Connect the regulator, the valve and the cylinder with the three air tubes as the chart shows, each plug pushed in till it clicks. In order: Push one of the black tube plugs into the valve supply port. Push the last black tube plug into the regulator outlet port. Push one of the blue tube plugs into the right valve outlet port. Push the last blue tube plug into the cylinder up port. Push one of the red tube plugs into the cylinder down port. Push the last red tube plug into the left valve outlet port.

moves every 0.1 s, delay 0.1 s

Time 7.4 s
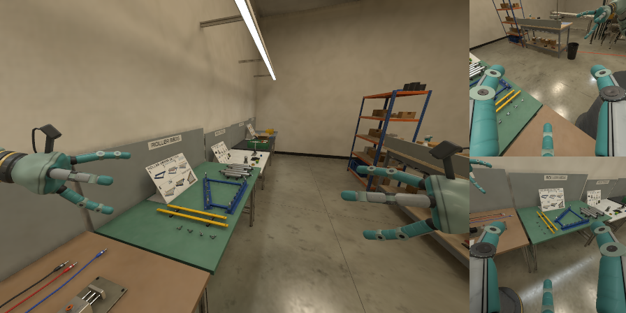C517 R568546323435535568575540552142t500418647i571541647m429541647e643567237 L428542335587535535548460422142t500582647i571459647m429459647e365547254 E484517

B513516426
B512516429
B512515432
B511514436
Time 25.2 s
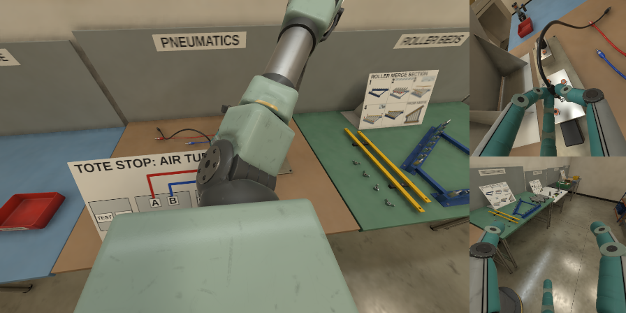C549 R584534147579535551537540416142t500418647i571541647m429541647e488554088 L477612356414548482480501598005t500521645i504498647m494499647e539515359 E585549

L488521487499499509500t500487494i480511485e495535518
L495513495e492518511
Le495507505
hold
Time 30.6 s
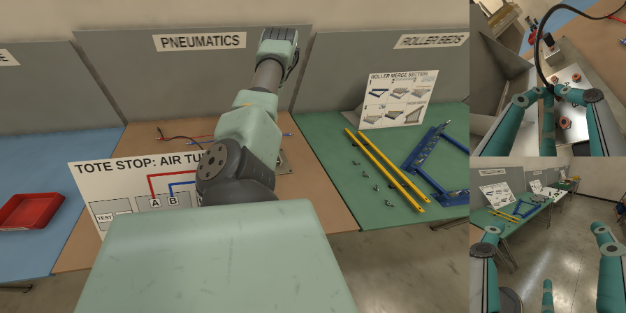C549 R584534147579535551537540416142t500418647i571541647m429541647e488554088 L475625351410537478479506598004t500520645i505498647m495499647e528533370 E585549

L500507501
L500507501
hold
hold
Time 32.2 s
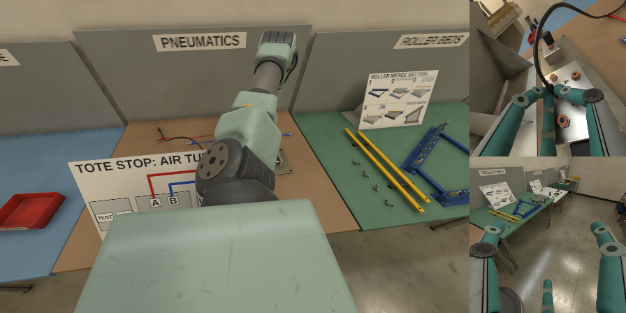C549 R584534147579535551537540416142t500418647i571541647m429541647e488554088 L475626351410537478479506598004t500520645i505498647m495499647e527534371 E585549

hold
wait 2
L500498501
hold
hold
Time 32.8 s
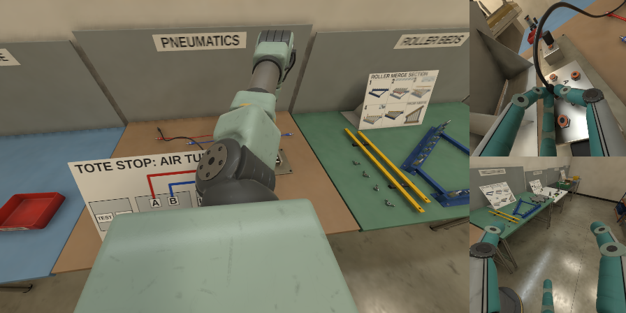C549 R584534147579535551537540416142t500418647i571541647m429541647e489554088 L475626351410538478479506597004t500520645i504498647m495499647e526534371 E585549

Lt500495497i482510486m518509486
Lt500512499i502498499m498497499
L500498501t500510497
L500498501t500509497
Lt500511501i501500500
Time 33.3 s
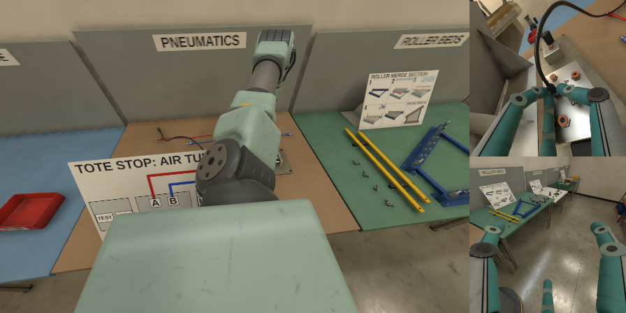C549 R584534147579535551537540416142t500418647i571541647m429541647e488554088 L475626351410538478479506598014t500528643i506496647m492497647e526533371 E585549

Lt500507504
Lt500504504
hold
hold
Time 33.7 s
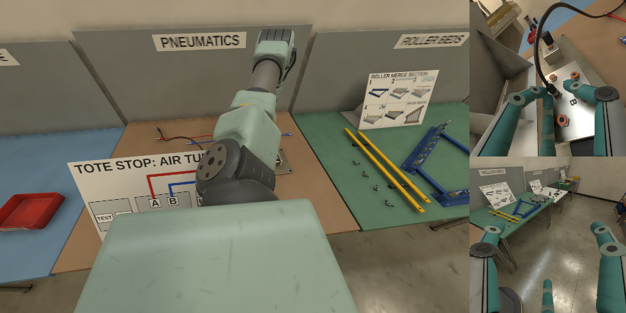C549 R584534147579535551537540416142t500418647i571541647m429541647e488554088 L475625351410538478479506598019t500536646i507495647m492496647e526533371 E585549

Li500502500
hold
Li500503499
Li499503499
L500498501
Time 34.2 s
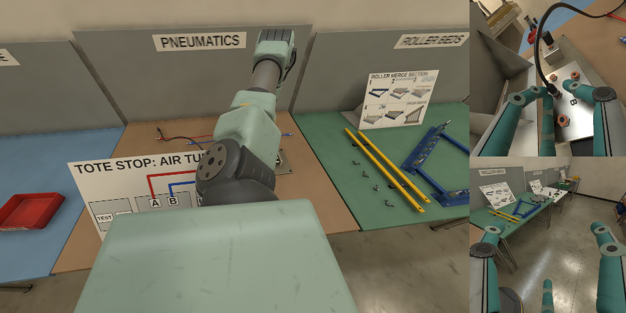C549 R584534147579535551537540416142t500418647i571541647m429541647e488554088 L475625351410538478479506598019t500536646i507496647m492496647e526533371 E585549

L508493505501500500500i499502499
L516488511503498499500
L513484521510492497500i499501499
L503483528516485494500i499499500
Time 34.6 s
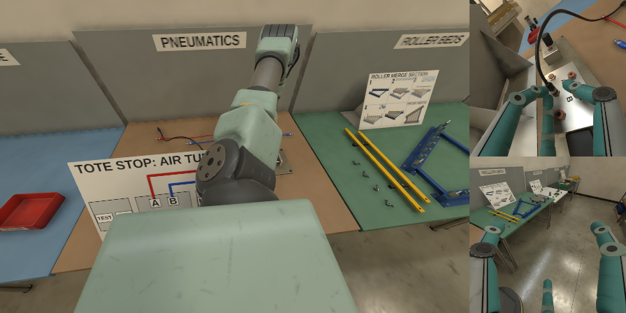C549 R584534147579535551537540416142t500418647i571541647m429541647e488554088 L480622355411540477476502597018t500536646i507498646m492496647e527529369 E585549

L489486531521481492500i500498500
L480490531522480491500
L472493531523480491500i500499500
L467494532523480491500
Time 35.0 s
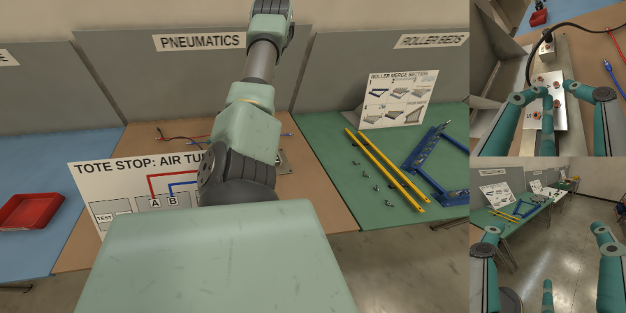C549 R584534147579535551537540416142t500418647i571541647m429541647e488554088 L474619366423556469452481585019t500536646i507496646m492496647e518517367 E585549

L462495532523480492500
L458496533522481492500
L454497534522481492500
L451498535523481491500
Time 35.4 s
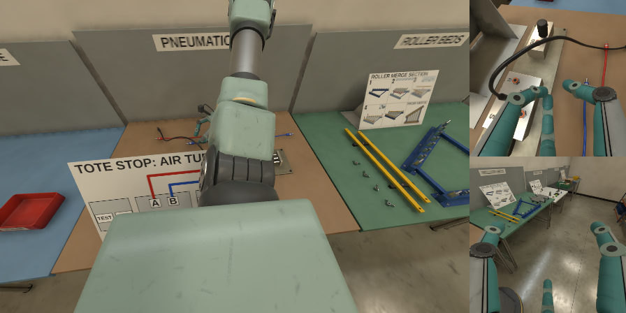C549 R584534147579535551537540416142t500418647i571541647m429541647e488554088 L460618379438573470430466562019t500536646i507496646m492496647e505512367 E585549

L449498535523480492500
L448499535523480492500
L447500535523480492500
L447501534523481492500
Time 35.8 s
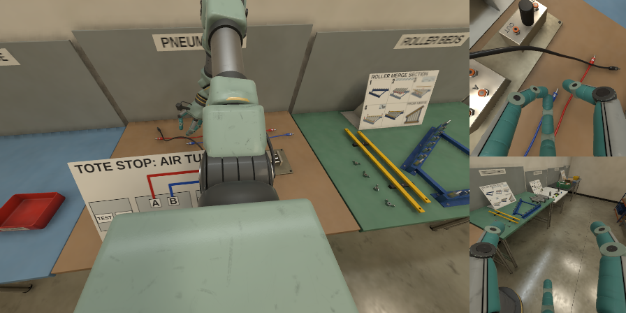C549 R584534147579535551537540416142t500418647i571541647m429541647e489554088 L442619392454586479413461530019t500536646i507496646m492496647e489513366 E585549

L447501533523481492500
L448502532523481492500e446514491
L449502531523480491500
L451504530523480491500
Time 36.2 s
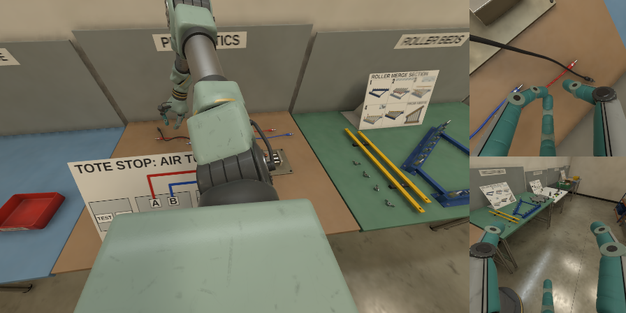C549 R584534147579535551537540416142t500418647i571541647m429541647e489554088 L424620405467594495406467497019t500536646i507496646m492496647e470517363 E585549

L454504528523480492500
L457506527523480492500
L461507524523480492500
L465508522522481492500e457526480
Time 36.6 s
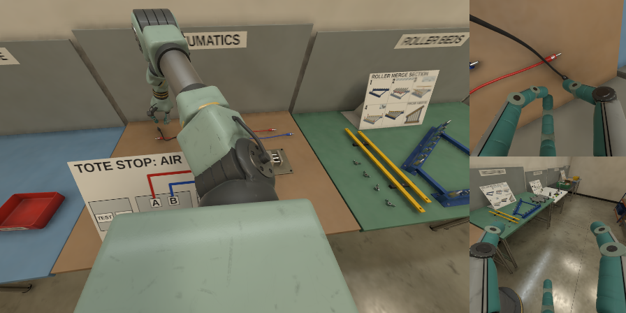C549 R584533147579535551537540416142t500418647i571541647m429541647e489554088 L408622415476596515408483465019t500536646i507496646m492496647e454526358 E585549

L468511519521482493500e458529479
L471513516519484494500e463531480
L480514512514488496500e474529487
L489513507508493497500e486522492
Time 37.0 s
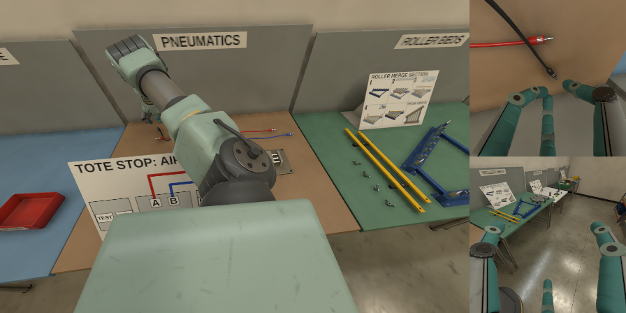C549 R584534147579535551537540416142t500418647i571541647m429541647e489554088 L397627422479592533417501445019t500536646i507496646m492496647e441537351 E585549

L497508503e493513496
hold
L501499500
hold
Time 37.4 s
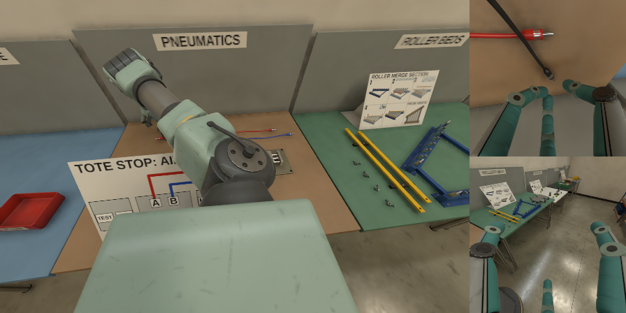C549 R584534147579535551537540416142t500418647i571541647m429541647e489554088 L396630423479591535418503443019t500536646i507496646m492496647e438541350 E585549

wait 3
L502498500
L503498499
hold
hold
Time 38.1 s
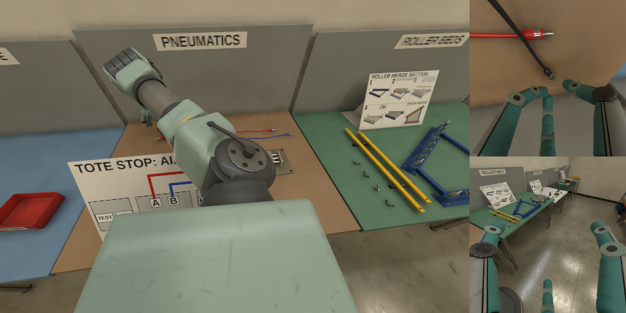C549 R584534147579535551537540416142t500418647i571541647m429541647e489554088 L396629423479591535418503443019t500536646i507496646m492496647e439540350 E585549

hold
L501503500500499500500
L501508501500498501500
L502516501501498501500
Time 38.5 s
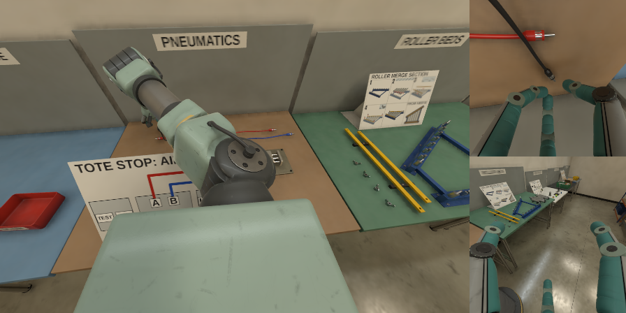C549 R584534147579535551537540416142t500418647i571541647m429541647e489554088 L396631423479591535419503442019t500536646i507496646m492496647e439541350 E585549

L502520501501497500500
L501521500
L500519500
L500514500
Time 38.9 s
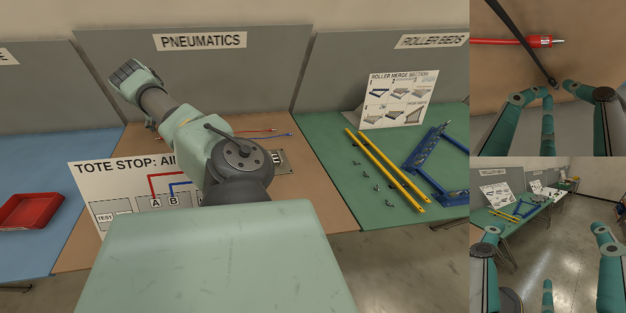C549 R584534147579535551537540416142t500418647i571541647m429541647e489554088 L397639423478591535420504440019t500536646i507496646m492496647e438548350 E585549

L501509500
hold
L501500499
hold
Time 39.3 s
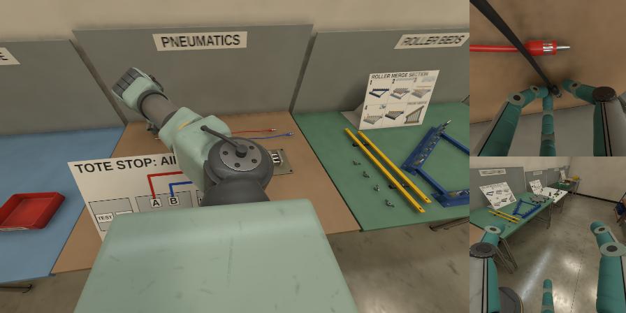C549 R584534147579535551537540416142t500418647i571541647m429541647e489554088 L397641424478591535420504440019t500536646i507496646m492496647e437551349 E585549

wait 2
L500499500
L500501500
L501502500
L501503500
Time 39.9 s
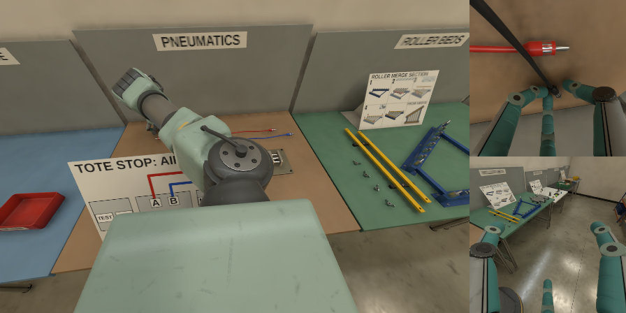C549 R584534147579535551537540416142t500418647i571541647m429541647e489554088 L396642424478591535420504440019t500536646i507496646m492496647e437552349 E585549

L501499500t500500501i500499501
Li501499502
hold
L500499500t500499501i502499502
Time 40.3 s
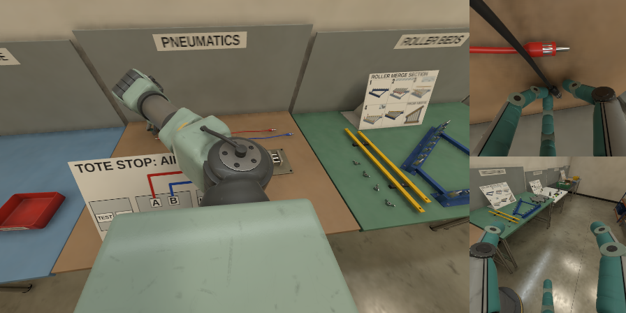C549 R584534147579535551537540416142t500418647i571541647m429541647e489554088 L397641424478591535420504440018t500535647i506496647m492496647e437552350 E585549

Lt500499500
Li503499501
L501501500t500493499i497502499m504502500
L501503501
L500504501499500500500
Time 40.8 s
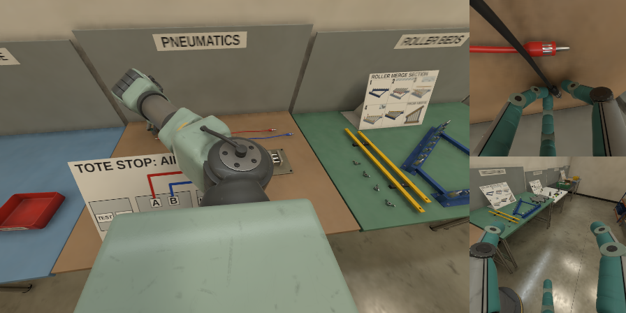C549 R584534147579535551537540416142t500418647i571541647m429541647e489554088 L396641424478591535420504440014t500530647i505497647m492496648e437552349 E585549

L501505501t500495500
L501505501t500495500e499508498
Le497507497
Lt500495500
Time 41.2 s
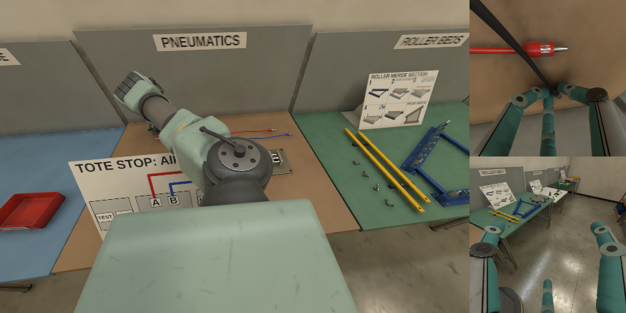C549 R584534147579535551537540416142t500418647i571541647m429541647e489554089 L396642424477591534420503440010t500526646i505497647m492497648e436554350 E585549

Lt500495500
Lt500498499i496502498m508503496
Lt500490496i486508491m518509489
Lt500483492i477514482m527514480
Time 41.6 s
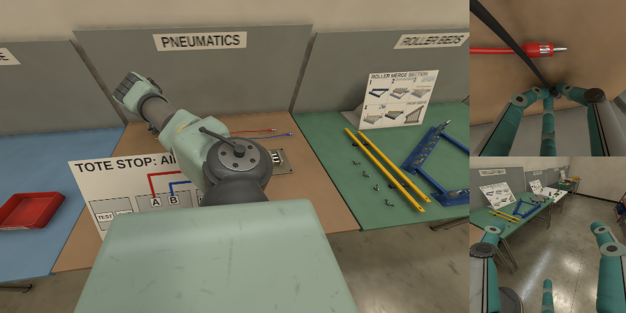C549 R584534147579535551537540416142t500418647i571541647m429541647e489554089 L396642424477591534420502440008t500524646i504498646m493498648e436554350 E585549

Lt500480491i475514479m529515476
Li475514479m529514476
Lt500481491m529514477
hold
